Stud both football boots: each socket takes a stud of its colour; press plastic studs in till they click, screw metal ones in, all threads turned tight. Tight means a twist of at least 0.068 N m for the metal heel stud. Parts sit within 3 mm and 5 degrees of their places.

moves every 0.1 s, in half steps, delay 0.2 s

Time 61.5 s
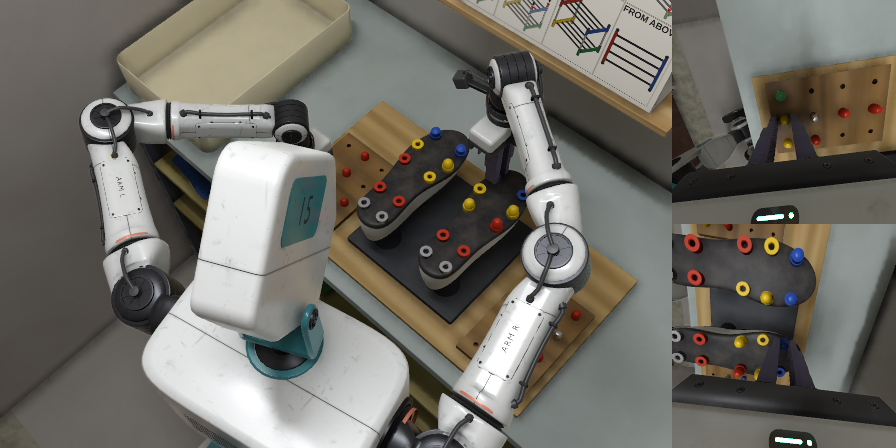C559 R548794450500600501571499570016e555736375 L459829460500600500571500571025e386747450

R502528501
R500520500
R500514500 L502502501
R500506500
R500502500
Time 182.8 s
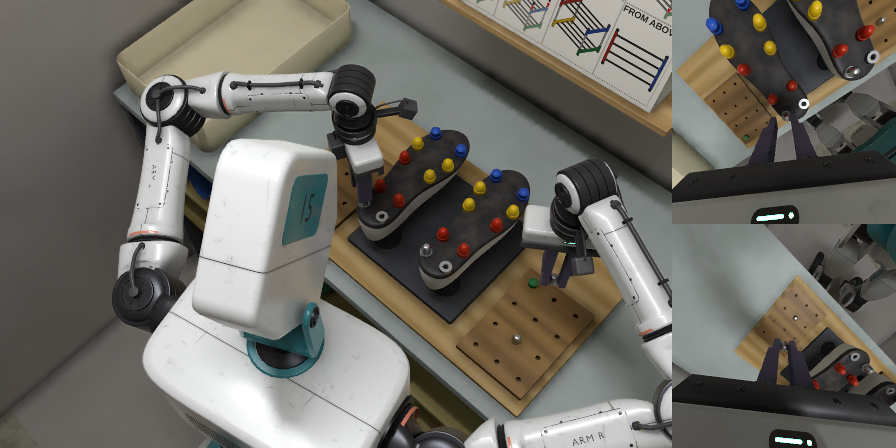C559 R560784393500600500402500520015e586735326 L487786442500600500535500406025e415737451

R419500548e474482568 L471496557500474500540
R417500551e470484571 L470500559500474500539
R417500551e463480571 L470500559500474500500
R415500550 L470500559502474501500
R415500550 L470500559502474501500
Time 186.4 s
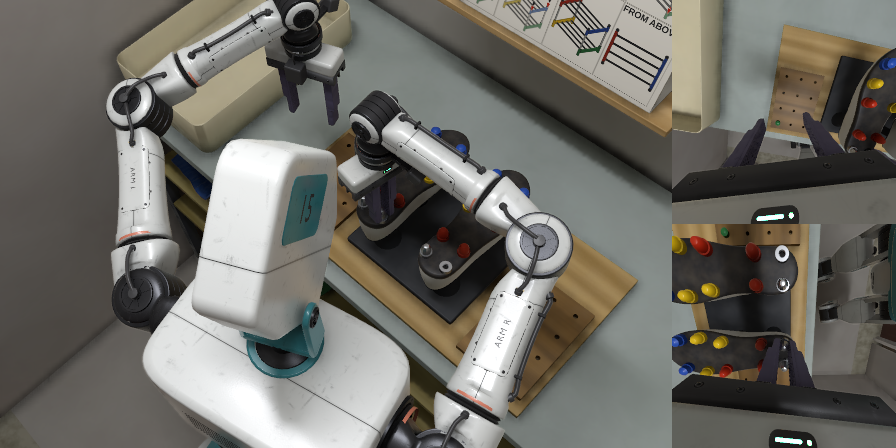C559 R496793431500600500418500442015e549733378 L467784482500600500590500457070e402738451

R500506500500558500500
R500506500500584500500e498486496
R500506500500602500500
R500506500500610500500e497482494
R500506500500612500500
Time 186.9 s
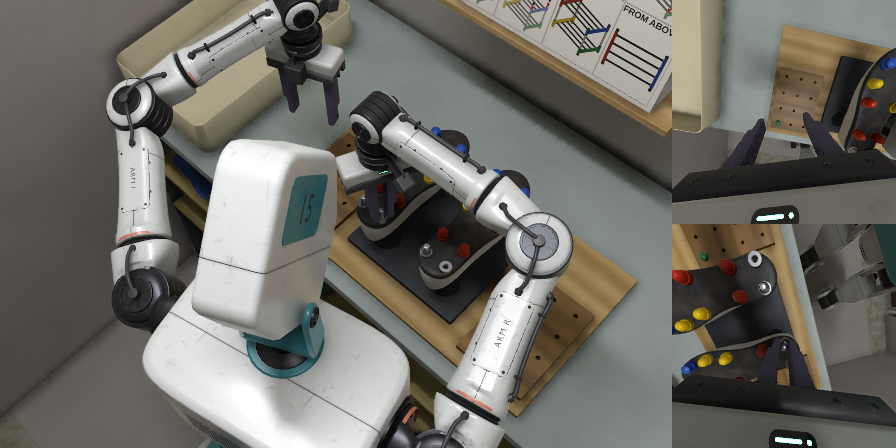C559 R496793431500600500401500486015e548731377 L467784482500600500590500457070e402738451

R500506500500612500500e494480494
R500506500500612500500
R500506500500612500500e494480494
R500506500499612502500
R500506500500612500500e492478493
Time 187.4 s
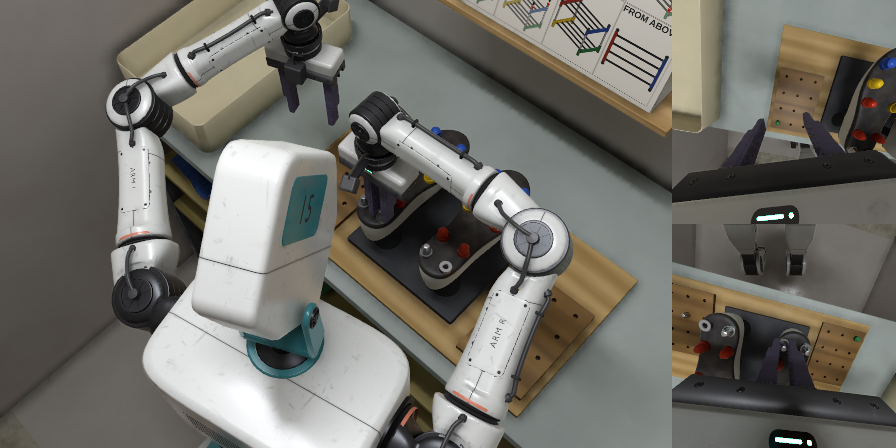C559 R496793431500600500438500578015e547725376 L466784482500600500590500457070e402738451

R500506500500612500500
R500506500500610500500e489476491
R500504500500610500500
R500504500500612500500e484474491
R500504500500612500500
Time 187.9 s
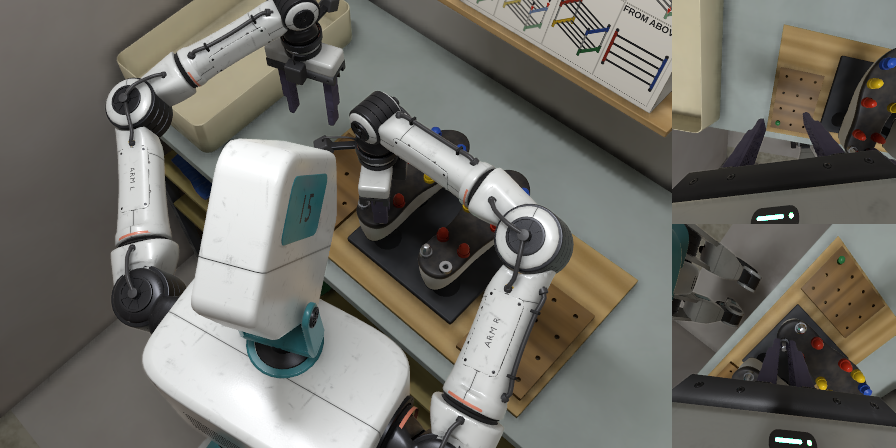C559 R496793431500600500534500594015e544720374 L466784482500600500590500457070e402738451

R500504500500612500500e482474492
R499502502500612500500
R499502502500612500500e476472490
R500502500500612500500
R500500500500610500500e474472489
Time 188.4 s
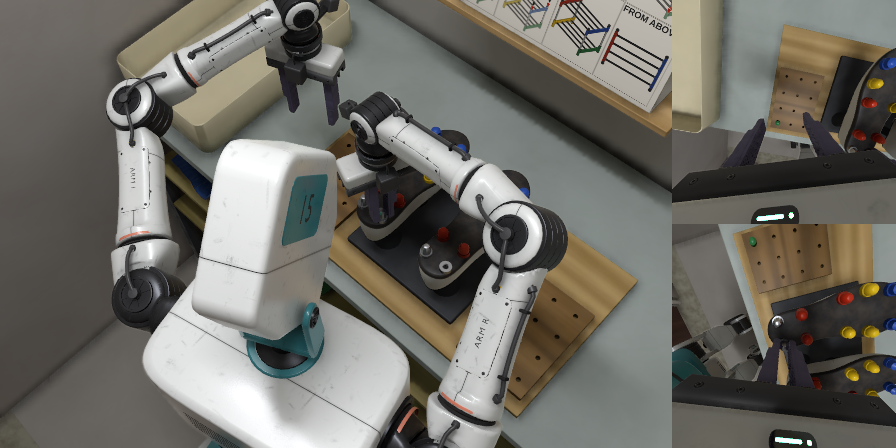C559 R496793431500600500598500518015e539712371 L467784482500600500590500457070e402738451

R500500500500610500500e481480493
R500498500500610500500e490492497
R499498502500610500500e498500499
R499496502500610500500e502502501
R499496502500610500500e500498500
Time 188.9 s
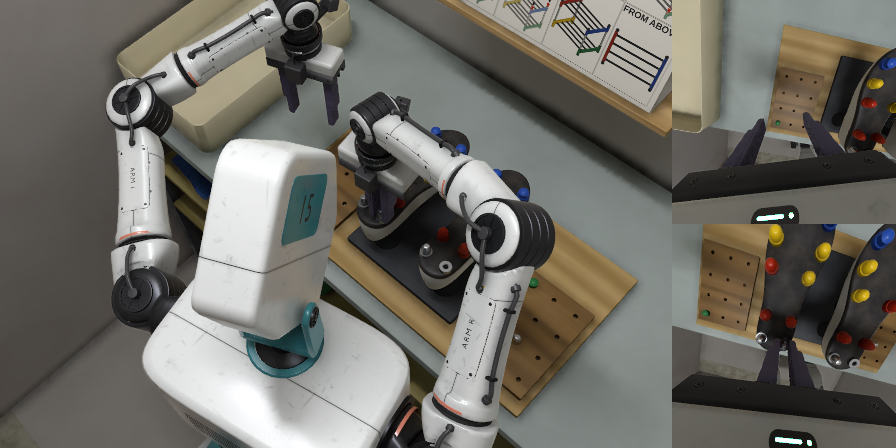C559 R496793431500600500566500425015e535709370 L467784482499600500590500457070e402738451

R499496502500610500500e498496499
R499496502500608500500
R499496502500592500500
R499496502500572500500
R499496502500542500500
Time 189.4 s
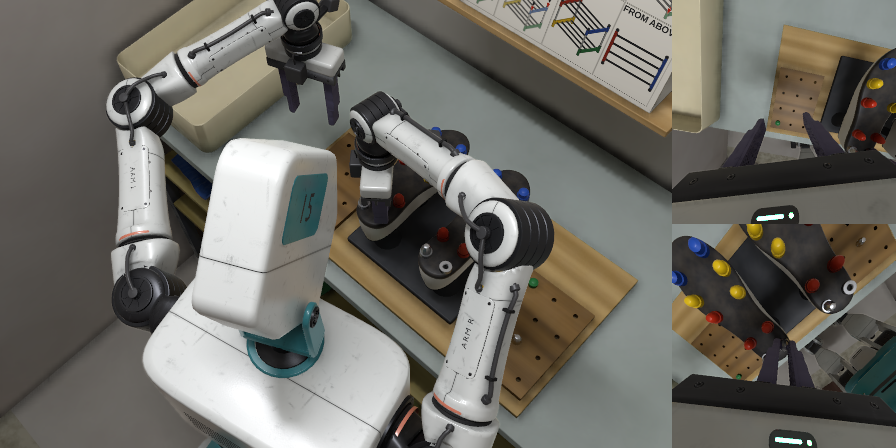C559 R496793431500600500471500404015e534707369 L467784482500600500590500457070e402738451

hold
hold
R499496502500500500510
R499496502502500501509
hold
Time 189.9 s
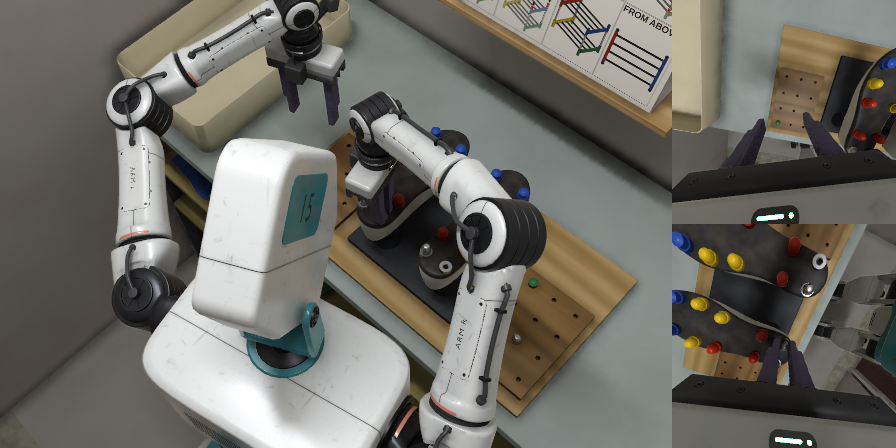C559 R496793431500600499447500415015e533706369 L467784482500600500590500457070e402738451

R500496500
R501500498498494499500
R501502498498470499500e502504501
R500502500500442500500
R500500500500416500500
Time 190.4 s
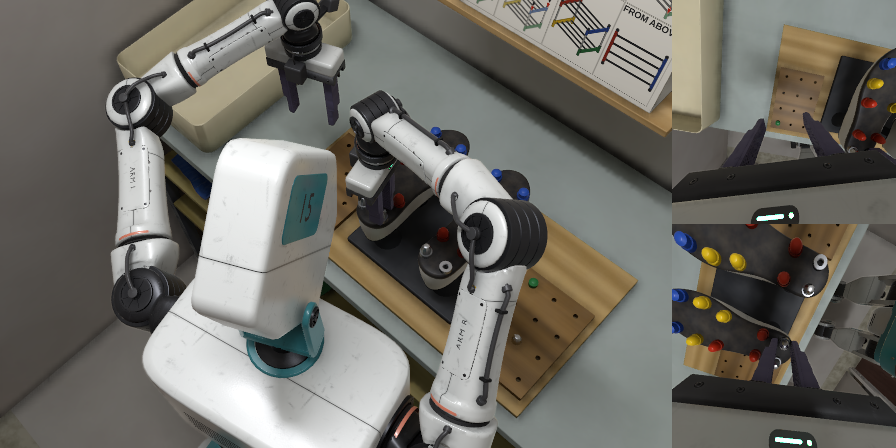C559 R496793431500600500455500410024e533706369 L467784482500600500590500457070e402738451

R500500500500400500500e524524510
R500502500500392500500
R500502500500390500500e522526510
R502500501500390500500
R500500500500390500500
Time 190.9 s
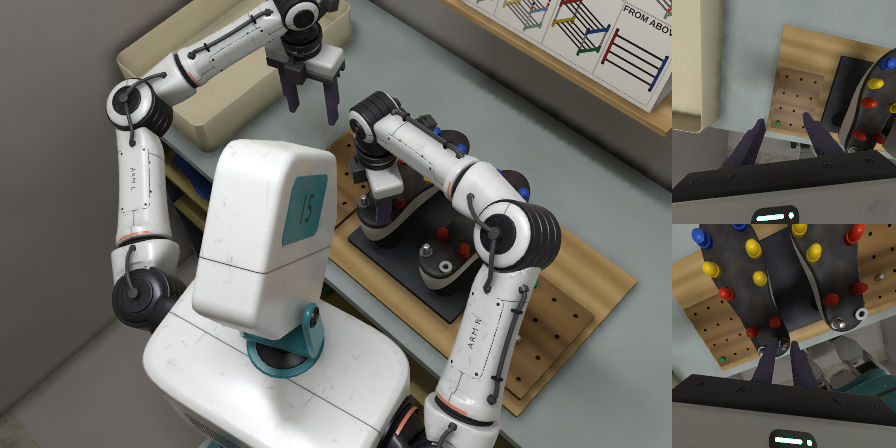C559 R496793431500600500544500410024e539713371 L467784482500600500590500457070e402738451

R500500500500390500500e517524510
R501500498501392498500
R500502500501392498500e511522509
R500502500498390499500
R500500500498390499500e508524510
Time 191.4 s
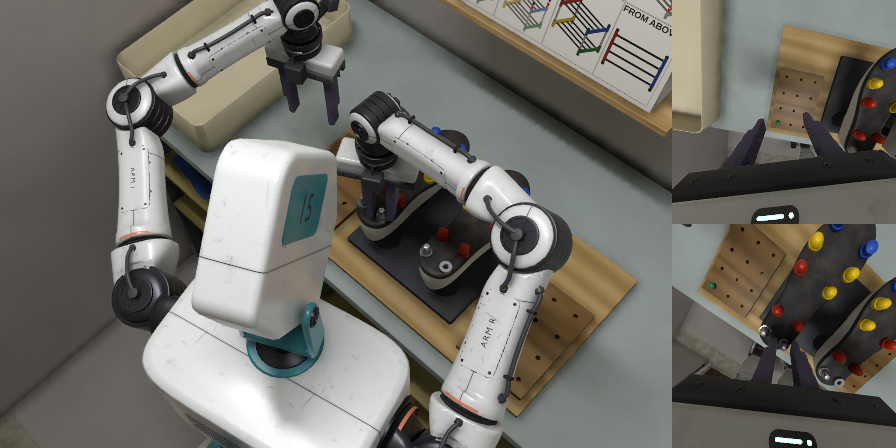C559 R496793431500600501600500491024e544719374 L467784482500600500590500457070e402738451

R500500500500390500500
R500500500500390500500e510520506
R500502500500390500500
R500502500500390500500e506518506
R500500500500390500500
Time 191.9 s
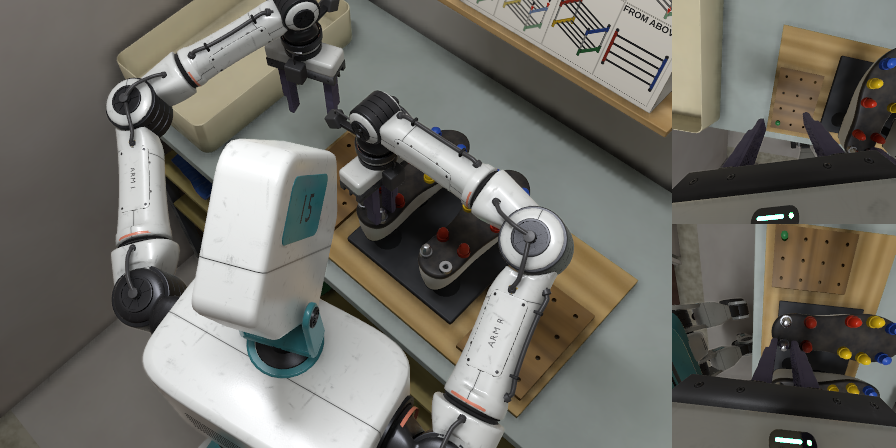C559 R496793431500600500559500581024e547726376 L467784482500600500590500457070e402738451

R500500500500390500500
R500500500500390500500e504518505
R500502500500390500500
R500500500500390500500
R500500500500390500500e502512504
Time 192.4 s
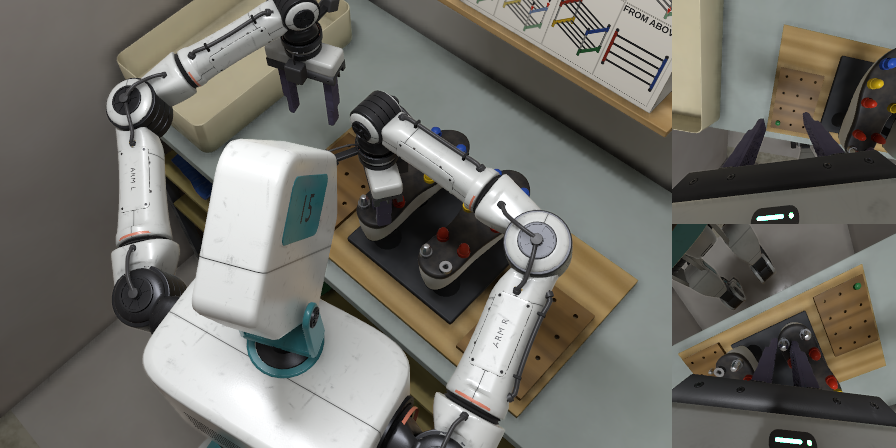C559 R496793431500600500461500592024e548731378 L467784482500600500590500457070e402738451

R500500500502390501500
R498502499502390501500
R500502500500390500500e500514504
R500500500501390498500
R500500500501394498500
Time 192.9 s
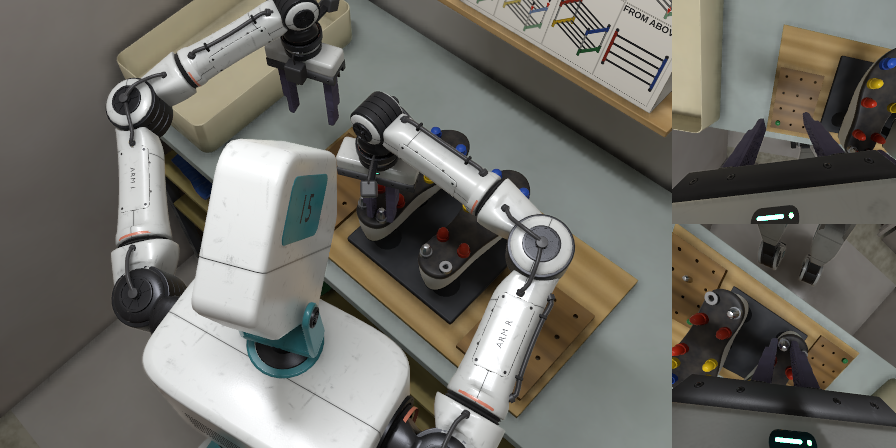C559 R496793431500600500401500513024e549736379 L467784482500600500590500457070e402738451

R500500500500408500500e501510503
R500502500500426500500
R500500500500458500500
hold
hold
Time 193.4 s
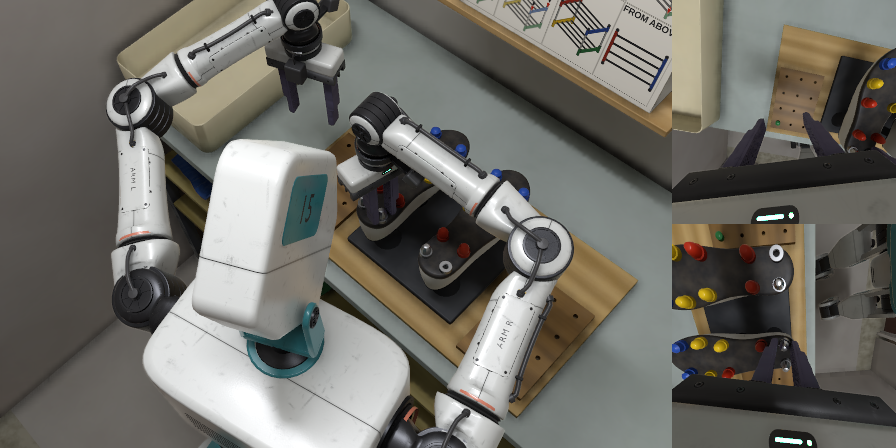C559 R496793431500600500418500443024e549738379 L467784482500600500590500457070e402738451

R500500500500500500476
hold
hold
hold
hold
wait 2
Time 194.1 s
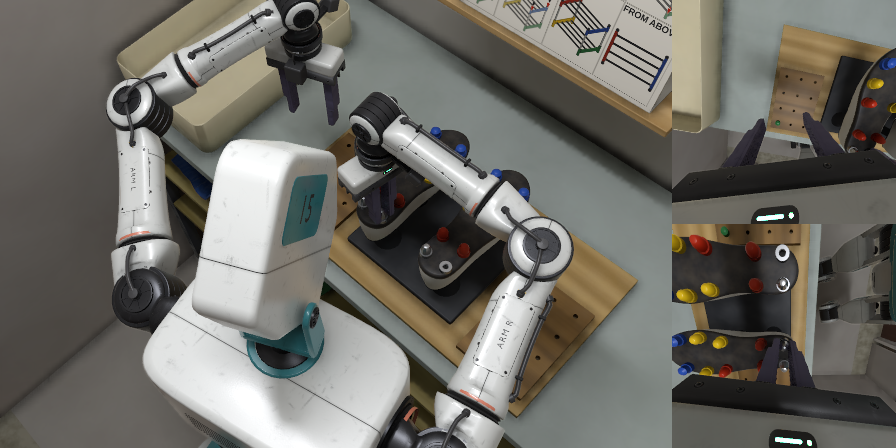C559 R496793431500600500419500442016e549738379 L467784482500600500590500457070e402738451

hold
R500500500500530500500
R500500500500560500500
R500500500500584500500e499486497
R500500500500600500500
R500500500500608500500e498484496
R500500500500610500500
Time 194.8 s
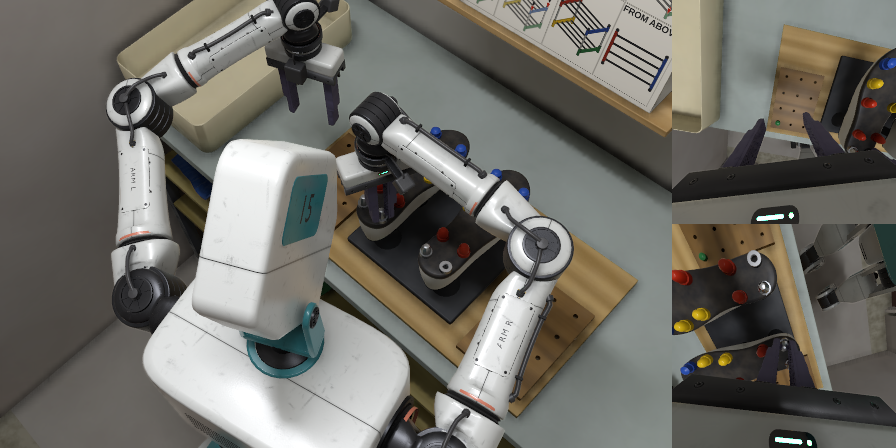C559 R496793431500600500401500487016e549736379 L467784482500600500590500457070e402738451

R500500500500610500500e499484495
R500500500500610500500
R500500500500610500500e499482495
R500500500500610500500
R500500500500610500500e497480494
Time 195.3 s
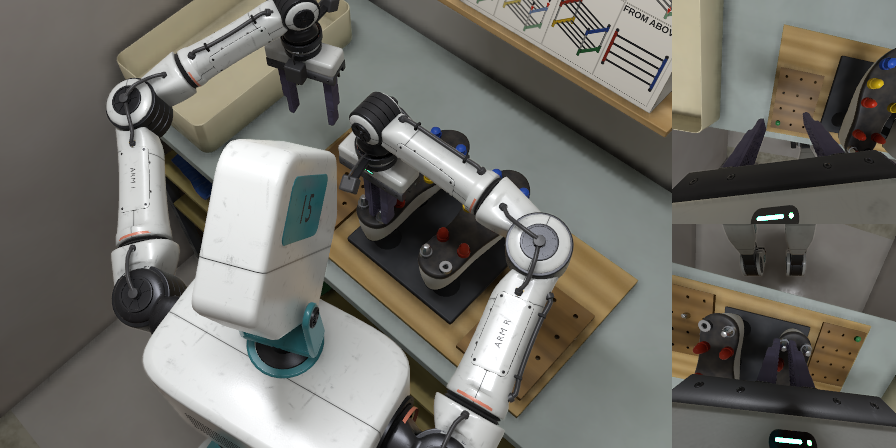C559 R496793431500600500438500578016e549732378 L467784482500600500590500457070e402738451

R500500500500610500500
R500500500500610500500
R500500500500610500500e495478493
R499500502500610500500
R499500502500610500500
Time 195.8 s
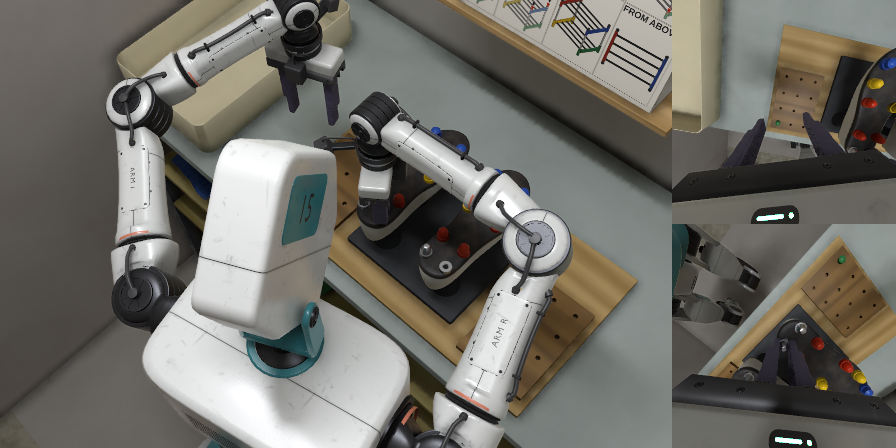C559 R496793431500600500535500594016e547727376 L467784482500600500590500457070e402738451

R499500502500610500500e491476492
R500500500500610500500
R500500500500610500500
R500500500500610500500e486476492
R499500502500610500500
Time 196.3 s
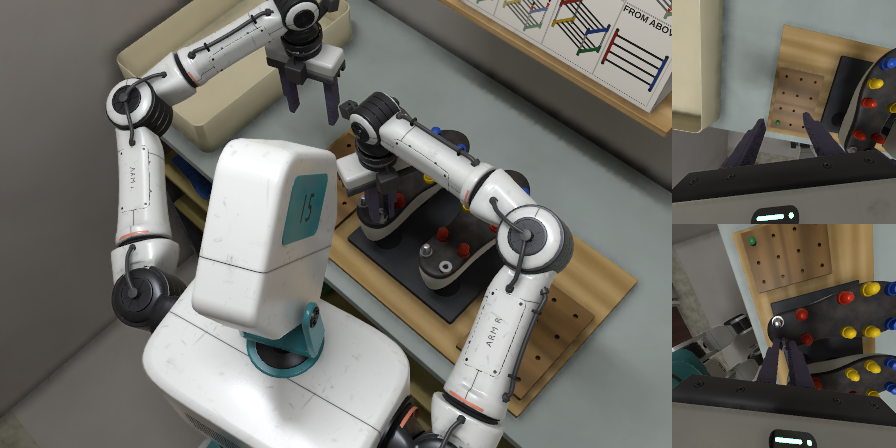C559 R496794431500600500598500518016e545722375 L467784482500600500590500457070e402738451

R499500502500610500500e483472490
R499500502500610500500
R500500500500610500500
R500500500500610500500e480474491
R500500500500610500500
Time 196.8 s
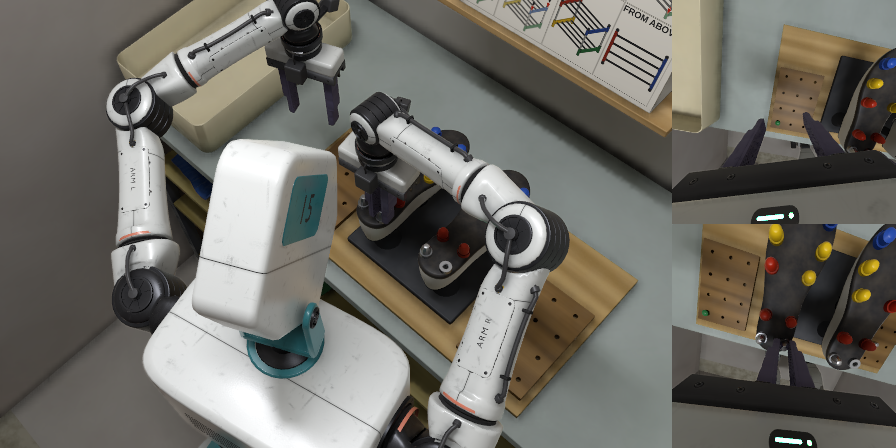C559 R496794431500600500566500425016e541715372 L467784482500600500590500457070e402738451

R500500500500610500500e474472489
R500500500500608500500
R500500500500592500500
R500500500500572500510
R500500500500542500508e483488497
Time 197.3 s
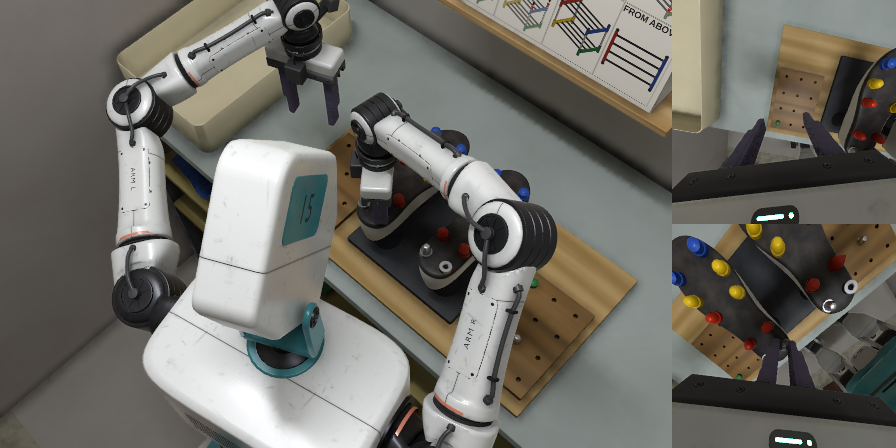C559 R496794431500600500471500404016e535708369 L466784482500600500590500457070e402738451

hold
hold
hold
R500500500
R500500500500494500500
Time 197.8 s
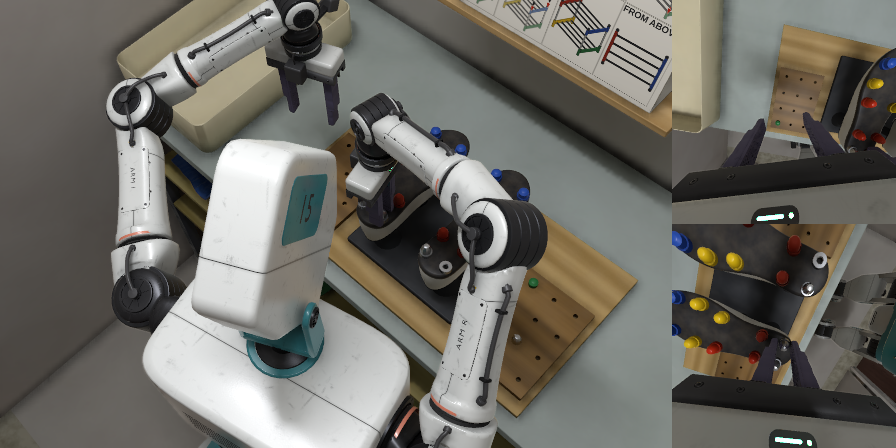C559 R496794431500600500447500415024e533706369 L467784482500600500590500457070e402738451

R500500500500472500500
R500500500500444500500
R500500500500416500500e520520509
R500500500500398500500
R500500500500392500500e522524510
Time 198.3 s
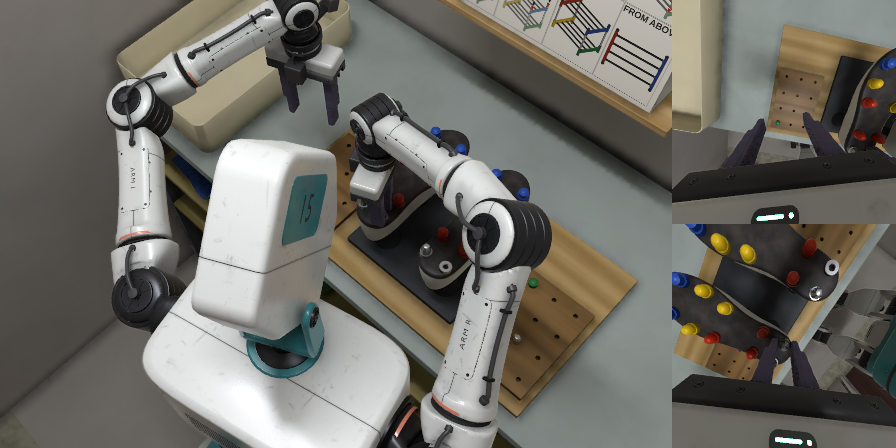C559 R496794431500600500475500403024e536709370 L467784482500600500590500457070e402738451

R502500501500392500500
R500500500501390498500
R500502500501390498500e517524510
R500500500500390500500
R500500500498390499500e513524510
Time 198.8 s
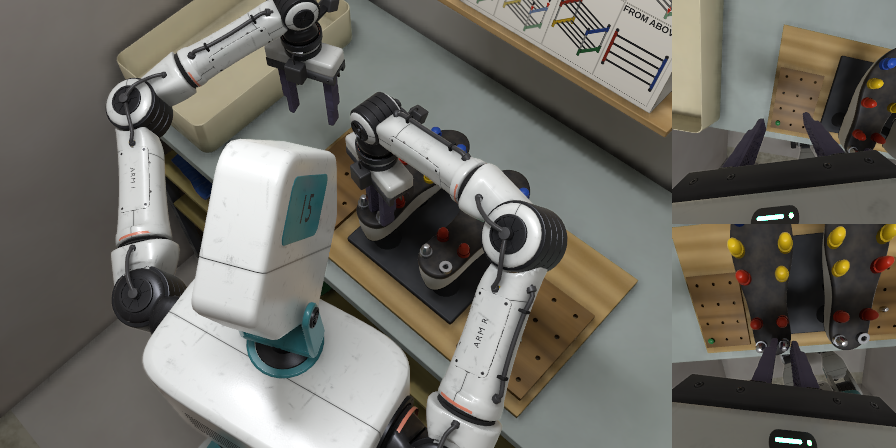C559 R496794431500600500569500428024e542716373 L467784482500600500590500457070e402738451

R500502500498390499500
R500500500500390500500e509522508
R500500500500390500500
R500500500500390500500
R500500500500390500500e508520507
